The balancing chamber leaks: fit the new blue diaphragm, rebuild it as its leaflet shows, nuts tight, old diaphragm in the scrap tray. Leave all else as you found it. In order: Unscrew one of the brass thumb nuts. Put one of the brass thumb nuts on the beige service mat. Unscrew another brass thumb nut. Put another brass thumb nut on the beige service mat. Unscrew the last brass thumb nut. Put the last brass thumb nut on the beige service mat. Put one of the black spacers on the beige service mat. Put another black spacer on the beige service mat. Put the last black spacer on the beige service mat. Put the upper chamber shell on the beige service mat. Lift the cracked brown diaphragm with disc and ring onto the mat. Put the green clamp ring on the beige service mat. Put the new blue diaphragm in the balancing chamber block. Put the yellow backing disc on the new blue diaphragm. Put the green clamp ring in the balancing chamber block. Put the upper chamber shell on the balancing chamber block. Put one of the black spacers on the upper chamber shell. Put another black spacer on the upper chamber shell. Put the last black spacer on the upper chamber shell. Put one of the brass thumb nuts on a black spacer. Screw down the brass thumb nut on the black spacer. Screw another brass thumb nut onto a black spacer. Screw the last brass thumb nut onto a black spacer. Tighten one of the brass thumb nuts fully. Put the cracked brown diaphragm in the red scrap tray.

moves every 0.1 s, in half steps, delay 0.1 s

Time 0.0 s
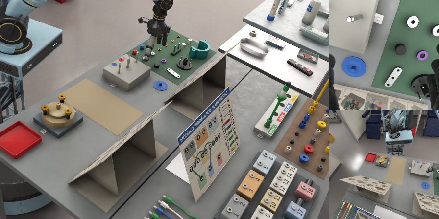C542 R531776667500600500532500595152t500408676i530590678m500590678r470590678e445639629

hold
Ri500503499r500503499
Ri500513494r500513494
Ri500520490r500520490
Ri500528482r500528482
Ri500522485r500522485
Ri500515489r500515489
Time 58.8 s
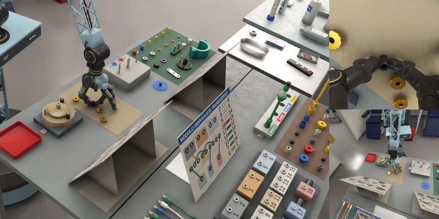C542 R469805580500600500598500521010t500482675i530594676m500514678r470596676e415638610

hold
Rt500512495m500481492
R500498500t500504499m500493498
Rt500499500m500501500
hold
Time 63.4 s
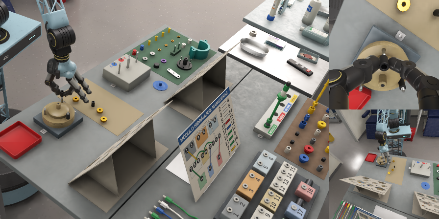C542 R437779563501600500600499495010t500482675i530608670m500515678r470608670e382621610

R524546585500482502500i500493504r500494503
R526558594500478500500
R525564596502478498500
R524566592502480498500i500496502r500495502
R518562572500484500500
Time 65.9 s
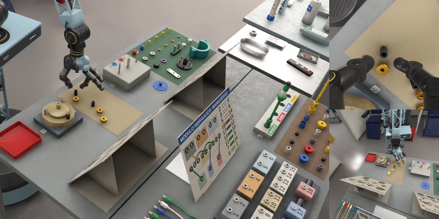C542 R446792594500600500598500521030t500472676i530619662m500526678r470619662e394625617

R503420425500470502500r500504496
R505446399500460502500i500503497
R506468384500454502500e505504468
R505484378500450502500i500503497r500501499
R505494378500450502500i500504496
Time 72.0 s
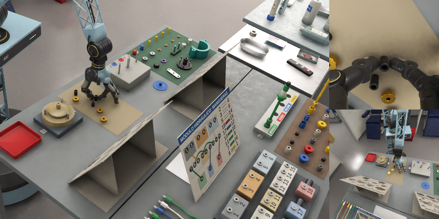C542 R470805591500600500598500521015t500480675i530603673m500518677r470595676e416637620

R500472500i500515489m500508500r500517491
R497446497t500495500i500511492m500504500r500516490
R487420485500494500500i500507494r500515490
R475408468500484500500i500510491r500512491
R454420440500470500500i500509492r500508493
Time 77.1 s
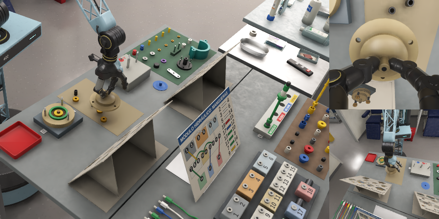C542 R486776568499600500555501583010t500482675i530602674m500516677r470594676e405631608

R596550538i500498501
R566570525e570552506
R528580511
R504570501
R497554497
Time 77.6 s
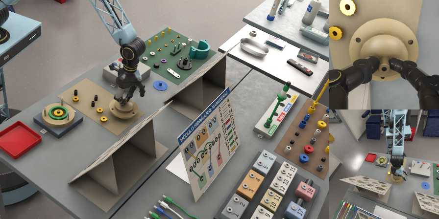C542 R504792575498600500555501584010t500482675i530600675m500516677r470595676e425645609

R497534497
hold
hold
hold
R500500500
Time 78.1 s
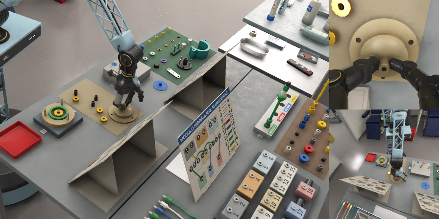C542 R504798575500600500555500584010t500482675i530600675m500516677r470594676e428648608

Rt500522490m500456473r500502500
Rt500506501i500507496m500480494r500510496
Rt500469510i500514491m500523508r500520489
Rt500443507i500516490m500555507r500519488
R498506498t500431499i500515489m500562503r500515489
Rt500448494i500512490r500513490
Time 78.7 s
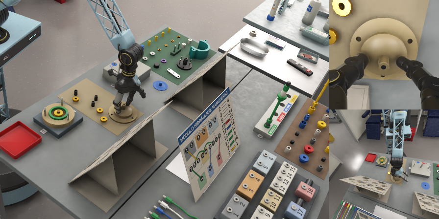C542 R504797575500600500555500584072t500449685i530614666m500545686r470614666e428648608

Rt500471492i500506495m500533492r500509492
Rt500486495i500507493r500506495
Rm500512496
R500486500t500500498m500499498
R500460500t500505499m500493500
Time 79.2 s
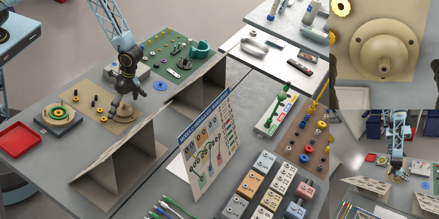C542 R504798575500600500555500584152t500409677i530620661m500589678r470622660e428648608

R489438495t500508499m500490500
R468430487t500509499m500490500
R445444479t500510500m500489500
R432468472t500509500m500489500
R429488471t500507500m500489500
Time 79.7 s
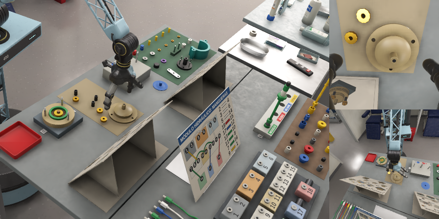C542 R496784572500600500555500584129t500422676i530619662m500574678r470622659e417639608

R427494471t500506500m500489500e460474495
R425492470t500506500m500489500
R425490470t500507500m500489500
R425492469t500508499m500488500
R425492469t500509499m500488500
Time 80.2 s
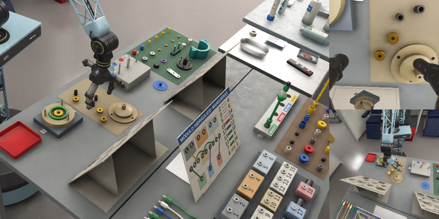C542 R476781564500600500555500584103t500431677i530619662m500557678r470622659e405632606

R425492470t500509499m500488495
R425492470t500509500m500489490
R425492469t500510500m500489486
R427492469t500510500m500490486
R427494471t500510499m500490491
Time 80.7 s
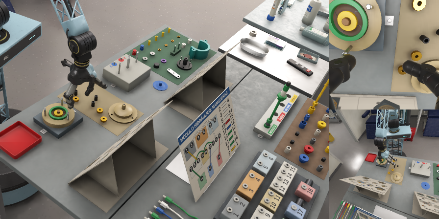C542 R456779555500600500555500584071t500443676i530619662m500538666r470622659e393626603

R431496472t500510495m500495496
R436500475t500511490m500497499
R442500476t500511486m500496500
R455508482t500510486
R476518490t500510491
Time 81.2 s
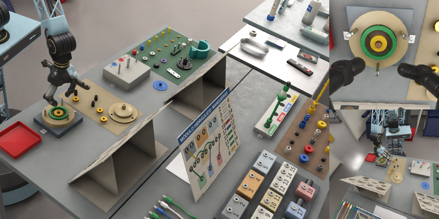C542 R438779549500600500555500584045t500461665i530619662m500529660r470622659e383622601

R491524496t500508496m500499500
R497524497t500501503i500504496m500491496r500501499
R496524499t500494503i500506495m500501500r500503497
R498526500t500497500m500502501e524510495
R500520500t500502498
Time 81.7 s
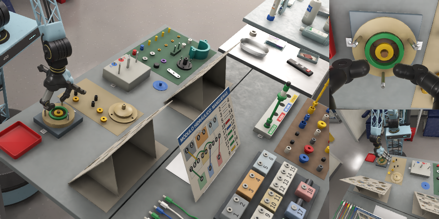C542 R436785548500600500555500584036t500465660i530620661m500524659r470621660e386624598

Rt500503498r500503497
hold
R500500500t500503500
Rt500503500r500505496
R502510500t500504500m500496500r500504496
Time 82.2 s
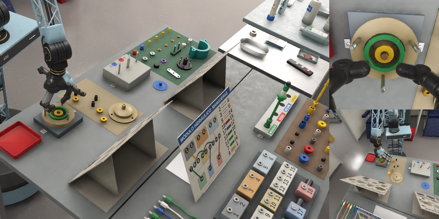C542 R436787548500600500555500584036t500468658i530625657m500528660r470621660e388625598

R502528500t500505500m500495500
R504542501m500495500
R502546502t500504500m500495500
R500534502t500503500m500495500
R498516500t500503500m500495500
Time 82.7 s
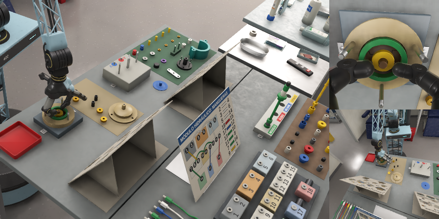C542 R436796548499600500555500584025t500473658i530625657m500522660r470625657e394628594

Rt500504500m500495500
R500500500t500504500m500495500
Rt500504500m500495500
Rt500504500m500495500
Rt500505500m500499500
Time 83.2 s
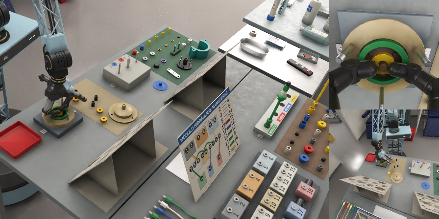C542 R436797548500600500555500584013t500478658i530625657m500515661r470625657e395629593

Rt500505499
Rt500502498i500499500m500496497r500499501
Rt500505496i500496503m500487493r500495504
Rt500508494i500493506m500481489r500493506
Rt500510494i500493506m500481489r500492506
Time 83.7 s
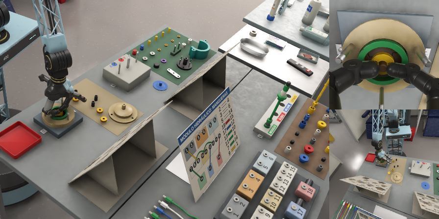C542 R436797548500600500555500584008t500481658i530619662m500512659r470622659e395629593

Rt500511494i500494505m500482490r500492506
Ri500495504r500492506
Ri500495503r500492505
Rm500482489r500492505
Ri500498501r500492505
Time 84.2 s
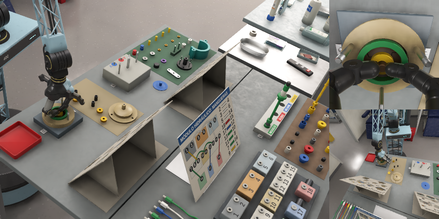C542 R437797548500600500555500584007t500481658i530608670m500512660r470610668e395629593

R500488500r500492505
R500470500r500492504
R500442500r500492504
R500416502r500493504
R505412522500494500500
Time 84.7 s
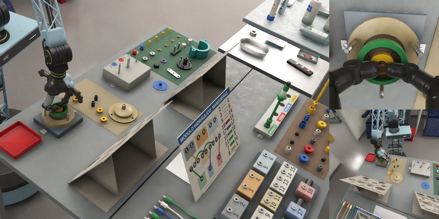C542 R437788548500600500555500584007t500481658i530603673m500512660r470598674e391626596

R514430556500482500500
R525458590500470502500
R529482607500464502500
R531496614502460502500
R531500614502460500500
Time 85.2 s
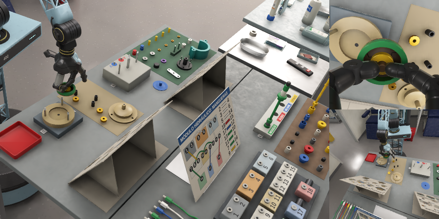C542 R442775568500600499534501594007t500481658i530603673m500512660r470595676e377619608

R531502614502460500500
R529502615502462500500
R529512613502462500500
R529528607502462498500
R526554594502468498500e555516521
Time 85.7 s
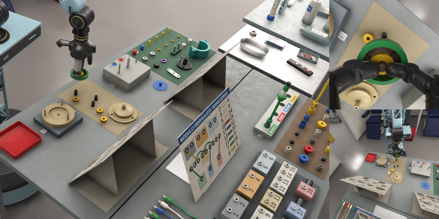C542 R450777598499600499498501600007t500481658i530603673m500512660r470595676e377619615

R521580577502474500500
R515596553500482500500
R509602525500490498500
R502590509
R500568500
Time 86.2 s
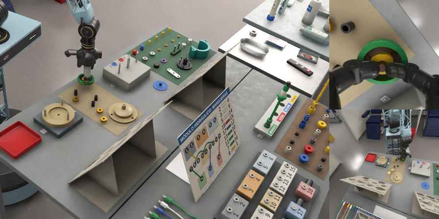C542 R454800613499600499480501598007t500481658i530603673m500512660r470595676e398627619

R498540498
hold
hold
Rt500508496i500504498m500486492
R500500500t500503499i500501499m500495498
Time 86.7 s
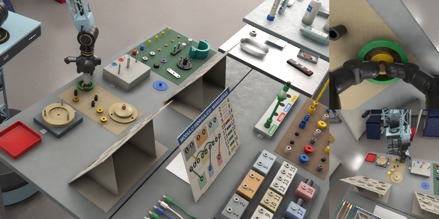C542 R454807613500600500480500598007t500481658i530603673m500512660r470595676e407632618

Rt500499500i500501500m500499500
R500496500i500499501m500501500
R500482500t500499499i500496503
R500466498t500499499m500501499
R499460496t500497500i500506496m500505500r500509496
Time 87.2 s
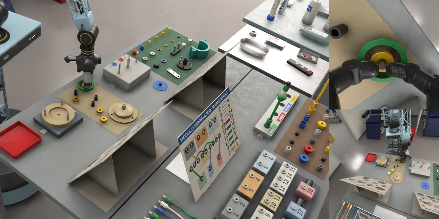C542 R454804613500600499480501598010t500480658i530603674m500513660r470595676e406631618

R499464494t500494500i500509494m500509500r500517491
R501478496t500491500i500516489m500511500r500517490
Rt500489502i500519486m500512500r500513491
Rt500488501m500512500r500510492
Rt500488505m500512502r500512491
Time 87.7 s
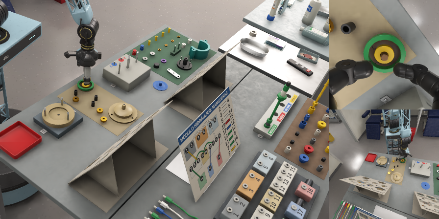C542 R454798613500600499480501598032t500470658i530615665m500525660r470614666e399627618

Rt500488510i500505495m500512507
Rt500489514i500503497m500512512r500506495
Rt500489513i500503497m500512515
Rt500489509m500511511
Rt500489504m500510506
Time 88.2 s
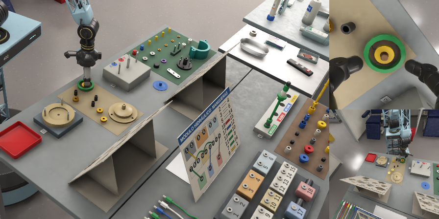C542 R454798613500600499480501598069t500453673i530620661m500545674r470624657e399627618

Rt500489502i500505496m500510502
Rt500489500m500511501
hold
Ri500501499m500505500
hold
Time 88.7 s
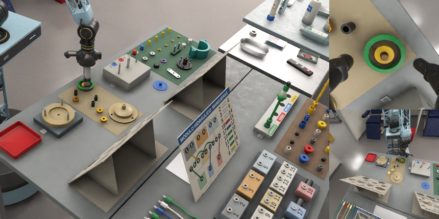C542 R454798613500600499480501598100t500437676i530625657m500560678r470624657e399627618

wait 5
R498514502t500506500m500497500
R497528505t500508500m500496500
R499534504t500506500m500496500
R500530502m500495500
R500518500m500495500
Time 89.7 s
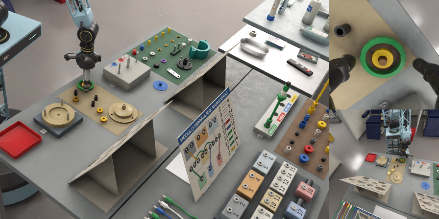C542 R454803613500600499480501598092t500443676i530625657m500558678r470624657e403629618

Rm500495500
Rt500502500m500495500
Rt500503500m500495500
Rt500504500m500495500
Rt500505500m500495500
Rt500505500m500495497
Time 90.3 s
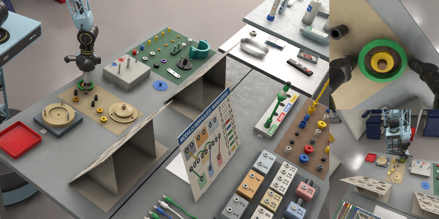C542 R454805613500600499480501598080t500445676i530625657m500549678r470624657e406631617

Rt500505500m500495495
Rt500503500i500499501m500494500
Rt500511499i500495504m500483500r500494505
Rt500519497i500493506m500473497r500493506
Rt500521497i500493506m500470495r500492506
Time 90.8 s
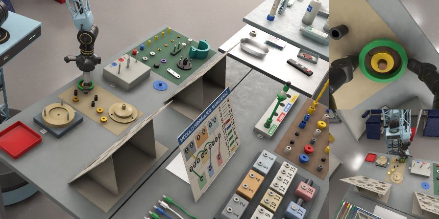C542 R454805613500600499480501598075t500448676i530622659m500546677r470622659e406631617

Rt500522497i500492506m500469493r500492506
Ri500492506r500492506
R500496500i500492506r500492505
R500480500i500492505r500492505
R498456500i500492505r500492505e459478507
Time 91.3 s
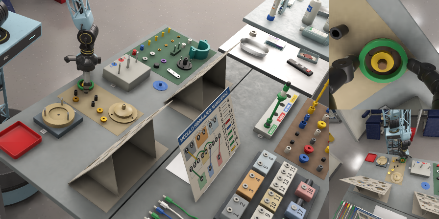C542 R454805613500600499480501598074t500449676i530611668m500546677r470609668e405631617

R498430500i500494504r500492505e436466510
R500412500i500493504r500492505e418462508
R507398495500502500500e410464506
R517396488502508500500i500498501r500496502
R547426466502522502500i500498501
